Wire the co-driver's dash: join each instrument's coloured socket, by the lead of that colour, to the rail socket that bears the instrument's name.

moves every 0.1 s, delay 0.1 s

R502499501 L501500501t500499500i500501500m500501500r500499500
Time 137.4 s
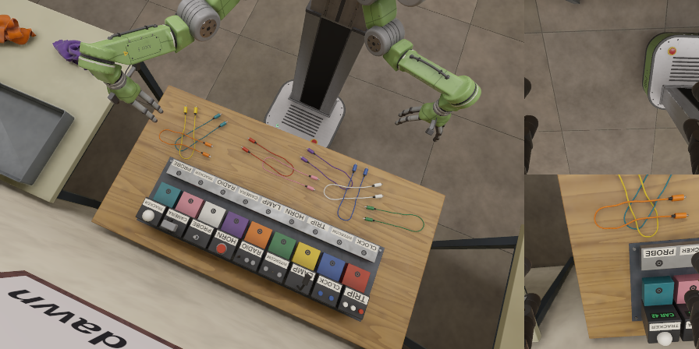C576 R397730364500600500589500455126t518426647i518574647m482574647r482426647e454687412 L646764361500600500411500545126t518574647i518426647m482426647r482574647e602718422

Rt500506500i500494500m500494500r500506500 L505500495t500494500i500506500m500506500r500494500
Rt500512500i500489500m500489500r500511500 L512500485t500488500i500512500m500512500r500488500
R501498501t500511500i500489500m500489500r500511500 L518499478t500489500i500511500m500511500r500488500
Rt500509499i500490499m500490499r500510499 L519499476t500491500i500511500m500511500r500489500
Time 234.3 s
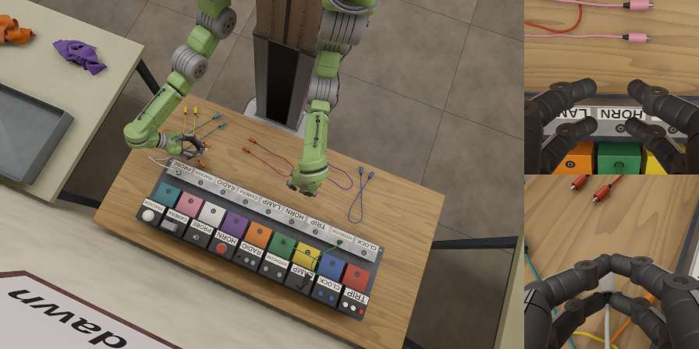C576 R437790347570571503505500400000t518495645i518504646m482505645r482487645e438729403 L536770305500600500592500460024t518520647i518480647m482480647r482520647e549729377

hold
R500499501
hold
hold
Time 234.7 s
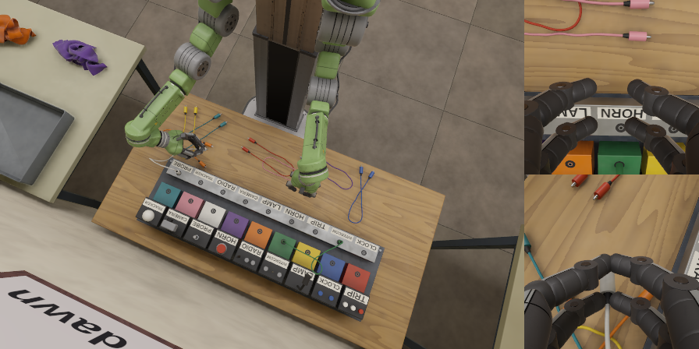C576 R437788347567574504506500400000t518495645i518504646m482505645r482487645e441728405 L536770304500600501592500460024t518520647i518480647m482480647r482520647e549729377

hold
hold
hold
R503488496499497505500
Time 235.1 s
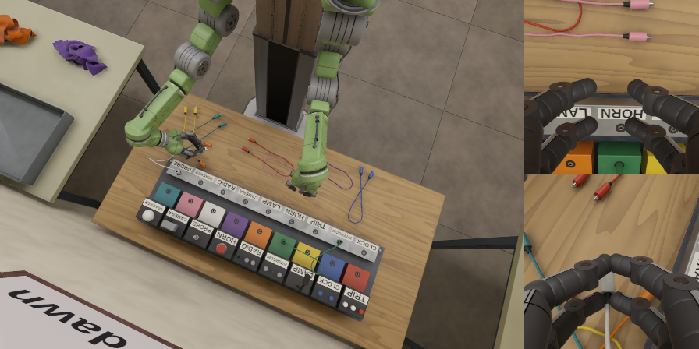C576 R437788347567574504506500400000t518495645i518504646m482505645r482487645e440728405 L536770304500600501592500460024t518520647i518480647m482480647r482520647e549729377

R506475491498494511500
R508468488498491515500
R509468488498490516500
R510470484497490516500
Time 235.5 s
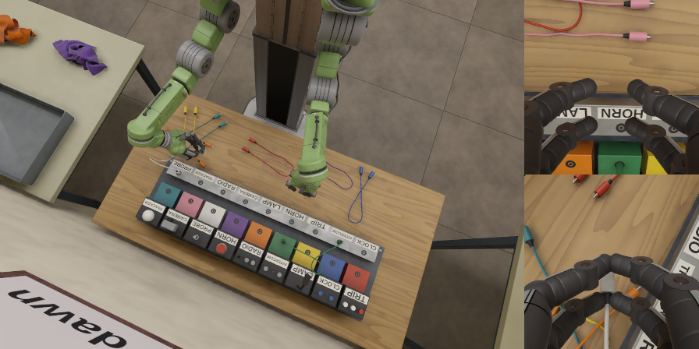C576 R438779343554584508515500401000t518495645i518504646m482505645r482487645e444724405 L536770304500600501592500460024t518520647i518480647m482480647r482520647e549729377

R511473479496490516500
R511480475496490516500
R512486472495490516500
R513492470495490515500
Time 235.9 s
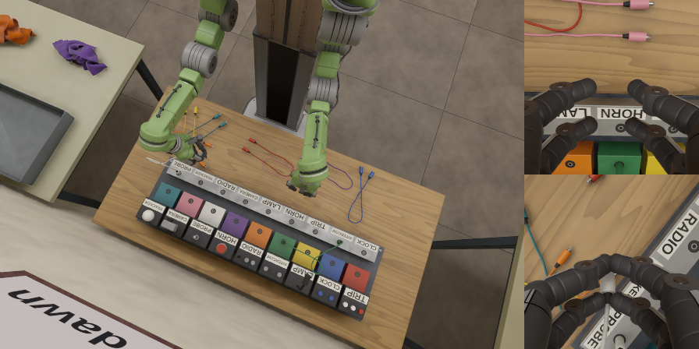C576 R442769334532594510529500404000t518495645i518504646m482505645r482487645e449720401 L536770304500600501592500460024t518520647i518480647m482480647r482520647e549729377

R514495469494490515500
R514499469493490515500
R513501469492490516500
R513502469491490515500
